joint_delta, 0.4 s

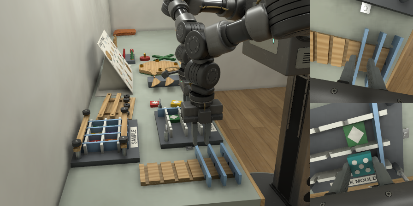R joints 100 -8 -111 94 -67 8 18, 446 42 832, 0 0 -100, -9 -100 0, 43. L joints 109 43 -125 111 -65 6 -119, 485 330 851, 0 0 -100, -100 7 0, 24. Torso joints 665. Base. Camera 735 1076 1304, -14 -91 -39, -98 17 -4

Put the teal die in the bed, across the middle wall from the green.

R489499492496505490496490 B500500500
